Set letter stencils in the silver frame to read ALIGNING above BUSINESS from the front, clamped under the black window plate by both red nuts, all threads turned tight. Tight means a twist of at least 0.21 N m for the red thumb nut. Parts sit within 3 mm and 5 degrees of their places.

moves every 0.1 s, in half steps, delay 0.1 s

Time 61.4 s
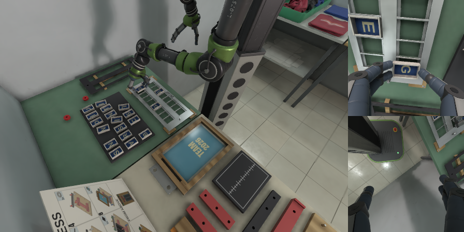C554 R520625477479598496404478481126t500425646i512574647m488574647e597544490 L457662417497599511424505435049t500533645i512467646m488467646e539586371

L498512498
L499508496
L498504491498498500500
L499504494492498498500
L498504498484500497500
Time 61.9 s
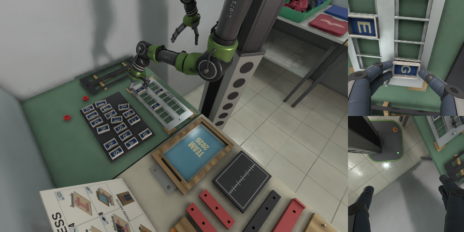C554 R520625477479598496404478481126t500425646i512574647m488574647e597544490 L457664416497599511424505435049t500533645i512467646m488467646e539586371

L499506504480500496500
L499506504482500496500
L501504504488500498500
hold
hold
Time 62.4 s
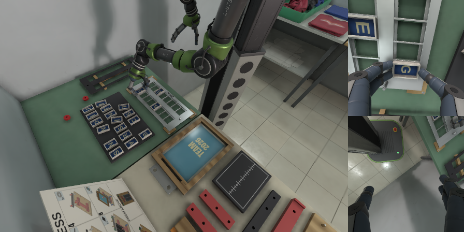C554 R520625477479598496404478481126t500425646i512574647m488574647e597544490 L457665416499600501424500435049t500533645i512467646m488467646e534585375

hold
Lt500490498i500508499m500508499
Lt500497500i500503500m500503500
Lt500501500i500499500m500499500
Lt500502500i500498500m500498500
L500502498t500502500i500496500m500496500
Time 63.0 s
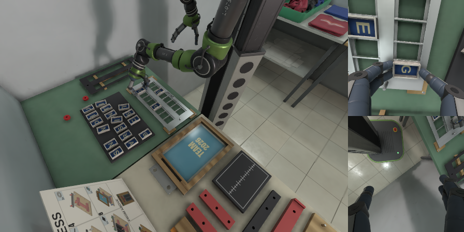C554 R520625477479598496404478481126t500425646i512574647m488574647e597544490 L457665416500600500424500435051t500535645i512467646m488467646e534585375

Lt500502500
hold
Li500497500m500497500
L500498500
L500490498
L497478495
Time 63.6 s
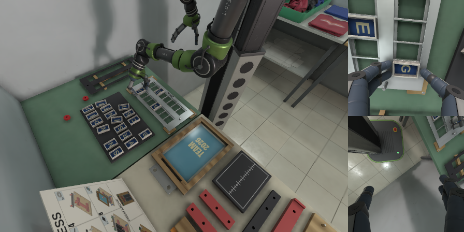C554 R520625477479598496404478481126t500425646i512574647m488574647e597544490 L457665416500600500424500435057t500537645i512463646m488463646e534585375

L484464476
L468458455t500501500i500500501
L446466424
L428480400500502500500
L416492381
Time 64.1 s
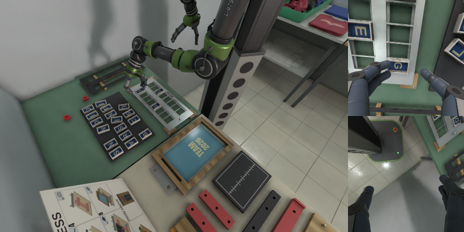C554 R520625477478598495404478481126t500425646i512574647m488574647e597544490 L453659411500600500424500435059t500538645i512462647m488462646e535585373

L410496376500502500500
L409500374
L410504376500502502500
L417508386498504502500
L430514400
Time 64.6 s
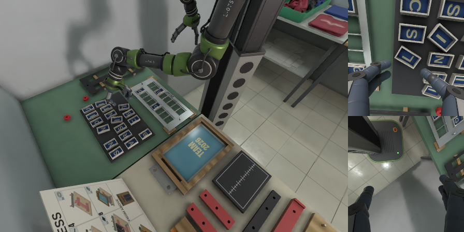C554 R520625477478598496404478481126t500425646i512574647m488574647e597544490 L435658386501600501423501436059t500538645i512462647m488462646e529585372

L453516429
L472514458
L489510484500500502500
hold
hold
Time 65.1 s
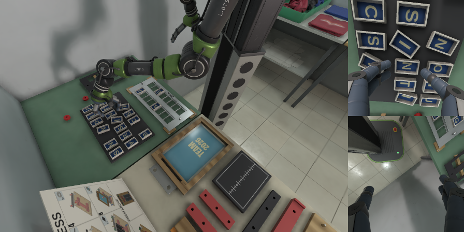C554 R520625476479598496404478481126t500425646i512574647m488574647e597544490 L425661372500600500422500437059t500538645i512462647m488462646e521583371

hold
hold
hold
L500510498
L501518496
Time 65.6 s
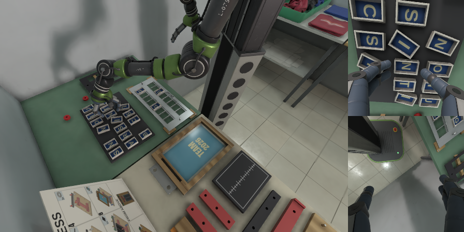C554 R520625476479598496404478481126t500425646i512574647m488574647e597544490 L425661372500600500423500437059t500538645i512462647m488462646e521583371

L503522496
L502516498
L500510500
L500504500
hold
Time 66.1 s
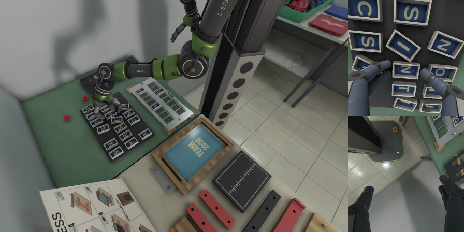C554 R520625476479598496404478481126t500425646i512574647m488574647e597544490 L425665372500600500423500437059t500538645i512462647m488462646e520583371

hold
Lt500496501i500504500m500504501
Lt500495501i500505500m500505501
Lt500495500i500505499
Lt500495500i500505500m500505500
Lt500497499i500502499m500502499
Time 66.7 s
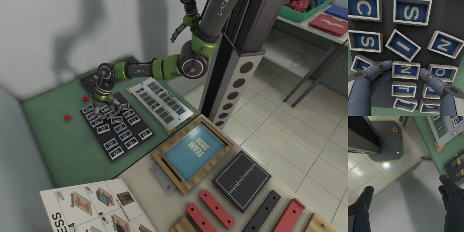C554 R520625476479598496404478481126t500425646i512574647m488574647e597544490 L425665372500600500423500437051t500534646i512466647m488466647e520583371

Lt500492498i500506499m500506499
Lt500487497i500509498m500509498
Lt500486497i500511498m500511498
L502498500
L502486500
L505474503
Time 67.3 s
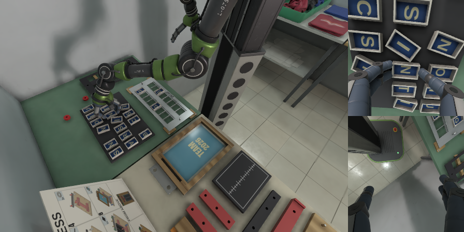C554 R520625476479598496404478481126t500425646i512574647m488574647e597544490 L425665372500600500423500437049t500533645i512466646m488466647e521583371

L519460518502500500500
L540456536504500501500
L569464565506498501500
L593478588508498502500
L608490603510498502500
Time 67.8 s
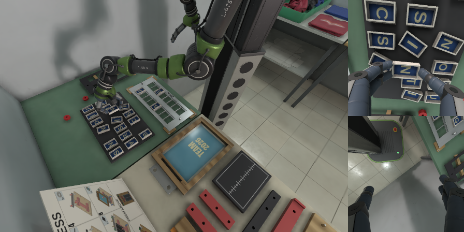C554 R520625476479598496404478481126t500425646i512574647m488574647e597544490 L430658377499600501423500437049t500533645i512466646m488466647e527584371

L615498611510498502500
L617502611510498500500
L613506608510498500500
L599514595510498500500
L580522577508498500500
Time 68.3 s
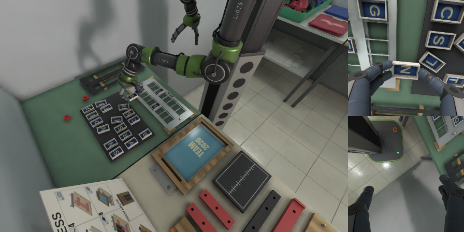C554 R520625477479598496404478481126t500425646i512574647m488574647e597544490 L453657399497600507424503436049t500532645i512466646m488466647e543586368

L551526549506498499500
L527524528
L510518510
hold
hold
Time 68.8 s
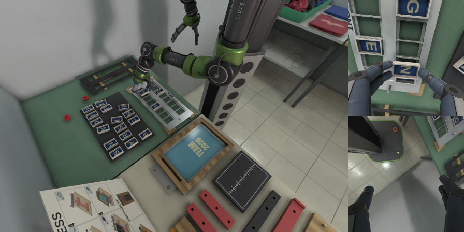C554 R520625477478598496404478481126t500425646i512574647m488574647e597544490 L463661409497599511424505435049t500532645i512466646m488466647e546586365

hold
hold
L498506498502500500500
L498514498
L498516498
L500514498
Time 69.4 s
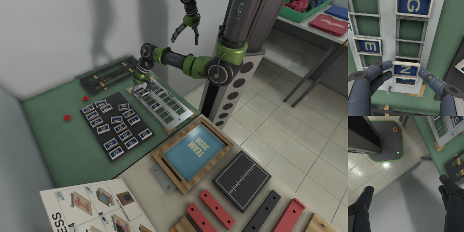C554 R520625477478598496404478481126t500425646i512574647m488574647e597544490 L463663409497599512424506435049t500532645i512466646m488466647e546586365

L499506494
L500504492
L499504494492500498500
L498504500484500497500
L499504504480500496500
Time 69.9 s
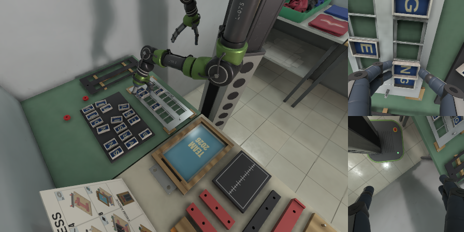C554 R520625477478598496404478481126t500425646i512574647m488574647e597544490 L463664408497599511424505435049t500532645i512466646m488466647e546586366

L499506504483500495500
hold
L500502502495500497500
L500502500
hold
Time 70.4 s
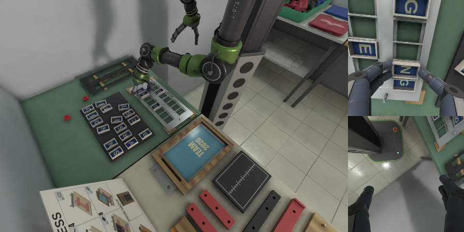C554 R520625477478598496404478481126t500425646i512574647m488574647e597544490 L463665409500600501425501434049t500532645i512466646m488466647e541586369

hold
Lt500494499i500506499m500506499
Lt500499500i500501500m500501500
Lt500501500i500498500m500498500
Lt500503500i500497500m500497500
Lt500503500i500497500m500496500
Li500497500m500497500
Lt500502500
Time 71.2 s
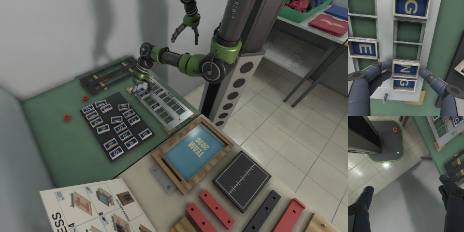C554 R520625477478598496404478481126t500425646i512574647m488574647e597544490 L463665409500600501425501434056t500536645i512463646m488463646e541586369

Lt500502500m500498500
L500496498t500502500i500498500
L498484498t500502500
L485470493500502500500t500502500i500499500m500500501
L460458486500506500500i500501500m500501500
L426460473500512500500
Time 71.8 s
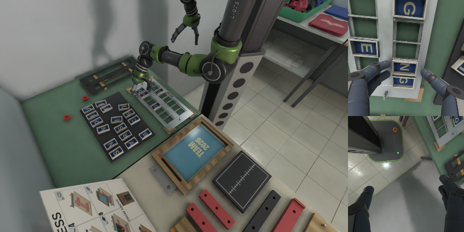C554 R520625477478598496404478481126t500425646i512574647m488574647e597544490 L462662408500600501424501435060t500538645i512461646m488461647e542586369

L389474462500518500500
L363486452500522502500
L349496448500524502500
L346498445500524502500
L344500444500524502500
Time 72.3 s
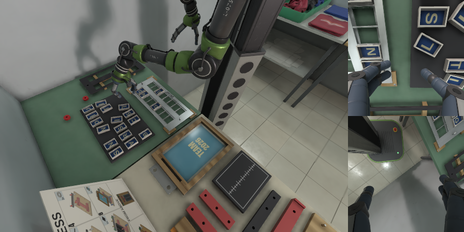C554 R520625477478598496404478481126t500425646i512574647m488574647e597544490 L435658399501600501415501447059t500539645i512462646m488463646e527584375

L354504446500522502500
L367510451500520502500
L398514461500516502500
L435516477500512502500
L468512487
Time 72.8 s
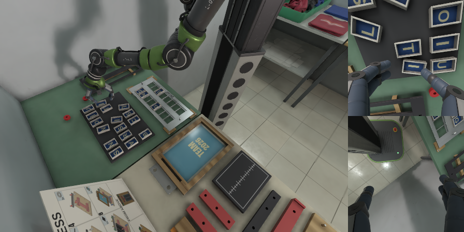C554 R520625477479598496404478481126t500425646i512574647m488574647e597544490 L411660391501600501409501458059t500539645i512462646m488463646e508579377

hold
hold
hold
hold
hold
L521496508504500493500
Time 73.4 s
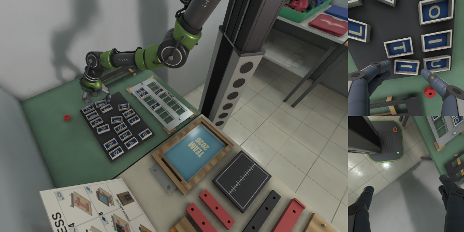C554 R520625477479598496404478481126t500425646i512574647m488574647e597544490 L409661390500600500409500460059t500539645i512462646m488463646e504577377

L541494518507500485500
L560490526509500477500
L564492525509500475500
L547500518508500481500
L527510509
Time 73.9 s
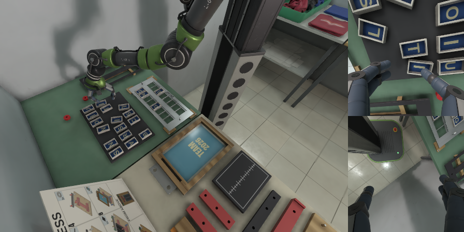C554 R520625477479598496404478481126t500425646i512574647m488574647e597544490 L416660393510599504409511460059t500539645i512462646m488463646e507578377

L510514502
L504514501
L506508501
L511504504
L515500505
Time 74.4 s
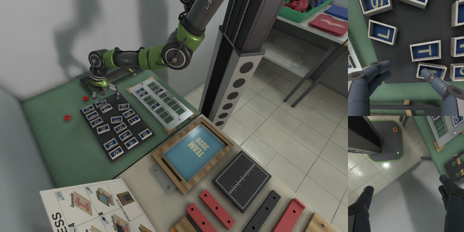C554 R520625477479598496404478481126t500425646i512574647m488574647e597544490 L420662395515599506410516460059t500539645i512462646m488463646e507578377

L517498505
L513498505
L507496504
L502488500
L495482497500500502500
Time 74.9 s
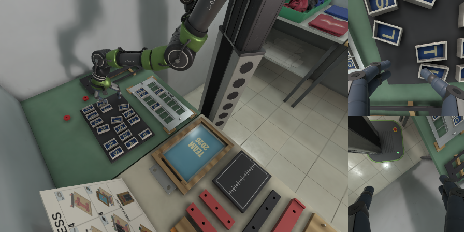C554 R520625477479598496404478481126t500425646i512574647m488574647e597544490 L422662396514599506410516460059t500539645i512462646m488463646e510579377

L476484489496500507500
L455494479493500517500
L440502472489500522500
L438506471489500524500
L455506479
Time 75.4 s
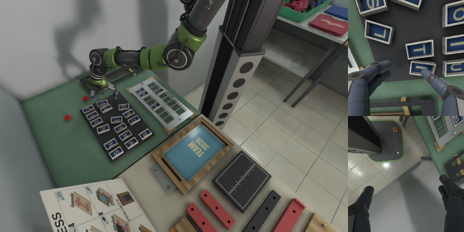C554 R520625477479598496404478481126t500425646i512574647m488574647e597544490 L416660393508600503409508460059t500539645i512462646m488463646e508579377

L476504489
L491500496499500506500
hold
hold
hold
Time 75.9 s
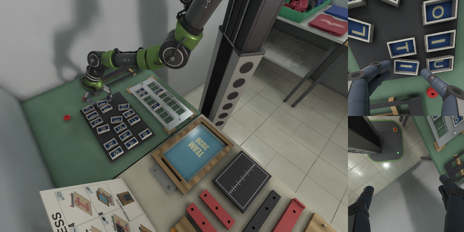C554 R520625477479598496404478481126t500425646i512574647m488574647e597544490 L410661390500600500409500460059t500539645i512462646m488463646e505578377

L500508500500502500500
L500518502
L500520502
L500518500
L500510500
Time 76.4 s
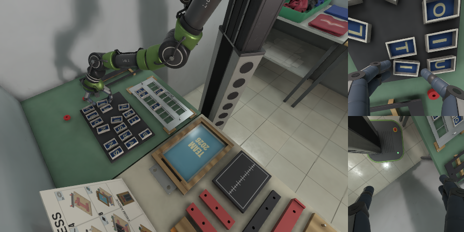C554 R520625477479598496404478481126t500425646i512574647m488574647e597544490 L410664391500600500408500460059t500539645i512462646m488463646e504577378

hold
hold
hold
Lt500496500i500504500m500504500
Li500505500m500505500
Lt500495500i500505500m500505500
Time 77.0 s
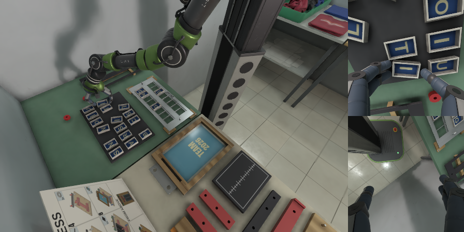C554 R520625477479598496404478481126t500425646i512574647m488574647e597544490 L410665391500600500408500460054t500536645i512465646m488465647e504577378

Lt500496500i500505500m500505500
Lt500500501i500500501m500501500
Lt500495500i500503500m500504500
Lt500490498i500507499m500507499
Lt500486497i500510498m500510498
L502496500i500510498
L502486500t500487497i500512497m500512497
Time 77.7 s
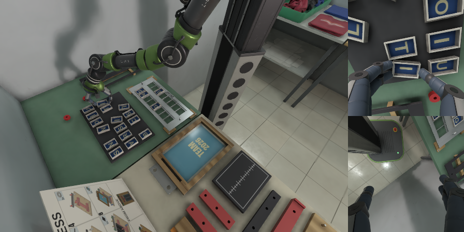C554 R520625477479598496404478481126t500425646i512574647m488574647e597544490 L410665391500600500408500460049t500533645i512467647m488467647e504577378

L506474501i500512498m500512498
L522460502502498500500
L544456507502494500500
L581464514504488501500
L612478522506484501500
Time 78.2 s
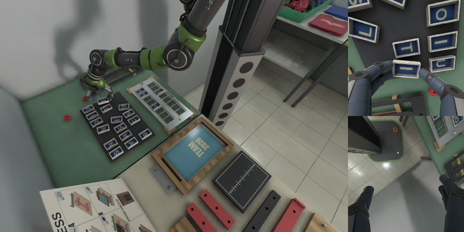C554 R520625477479598496404478481126t500425646i512574647m488574647e597544490 L413659391499600501409500459049t500533645i512467647m488467647e509579377

L637490527508480502500
L649496530508478500500
L653500529508478500500
L653502530508478500500
L651504528510478500500
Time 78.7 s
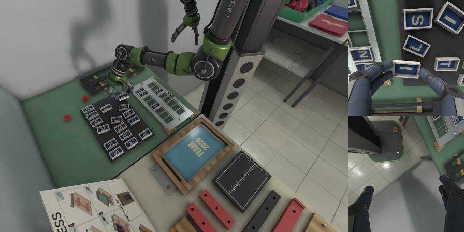C554 R520625477479598496404478481126t500425646i512574647m488574647e597544490 L441657397498600506416501446049t500533645i512467647m488467647e533585372

L643506529511478498500
L624514523509482498500
L596522519507486497500
L559526512
L529524506502496498500
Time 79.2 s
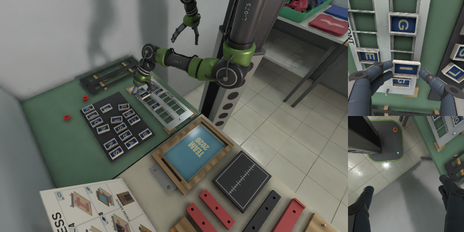C554 R520625476478598496404478481126t500425646i512574647m488574647e597544490 L468660403497599511424505436049t500533645i512467647m488467647e553585361

hold
hold
hold
hold
L500508500
L500514500
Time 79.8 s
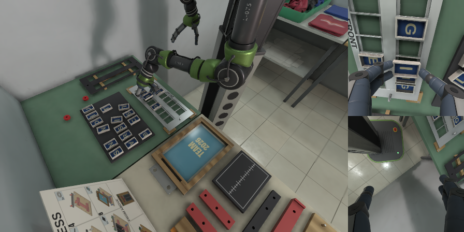C554 R520625477479598496404478481126t500425646i512574647m488574647e597544490 L469662403497599511424505435049t500533645i512467647m488467647e553585361

L500518500
L500514500
L499508496
L498504491
L497502493492498498500
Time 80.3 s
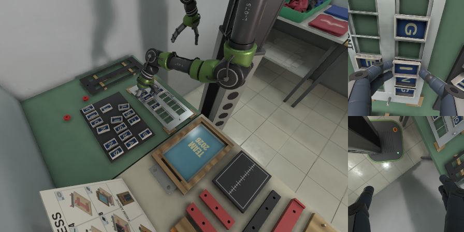C554 R520625477478598496404478481126t500425646i512574647m488574647e597544490 L469664403497599511424505435049t500533645i512467647m488467647e553585361

L498504498484498497500
L499506504480500496500
L499506504482500496500
hold
L500504502494500499500
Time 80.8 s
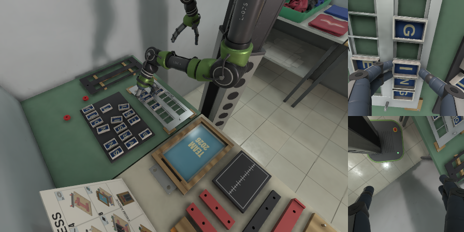C554 R520625477478598496404478481126t500425646i512574647m488574647e597544490 L469665403499600503424501435049t500533645i512467647m488467647e549585363

hold
hold
hold
L500500500500500500500
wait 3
Lt500489498i500510498m500510498
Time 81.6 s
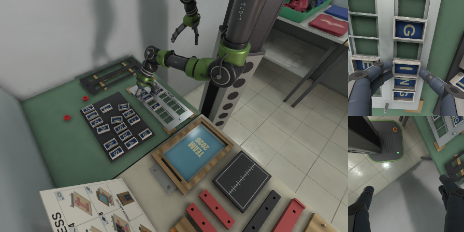C554 R520625477478598496404478481126t500425646i512574647m488574647e597544490 L469665403500600500424500435049t500533645i512467647m488467647e548585364

Lt500495499i500504499m500504499
Lt500501500i500499500m500499500
Lt500502500i500498500m500498500
Lt500503500i500497500m500497500
Lt500503500i500497500m500497500
Li500497500
Lt500501500
hold
L498492498
L499482496
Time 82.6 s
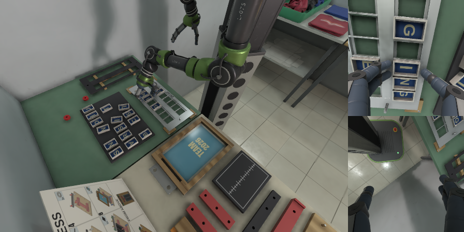C554 R520625477478598496404478481126t500425646i512574647m488574647e597544490 L469665403500600500424500435058t500538645i512463646m488464647e548585364

L487468483500502500500m500499500
L470460466500504500500
L441464437500510500500
L418478410500514500500
L400490390500516500500t500501501
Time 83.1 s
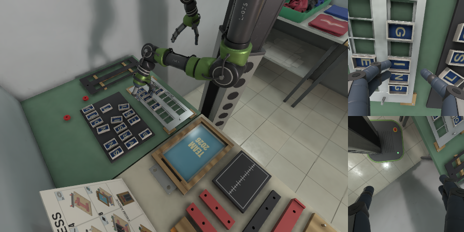C554 R520625477478598496404478481126t500425646i512574647m488574647e597544490 L465659398500600500423500436058t500538645i512463647m488463647e549585364

L390496378500518502500
L385498373498518502500
L385500371498520502500
L385500373498520502500
L387502373498520502500
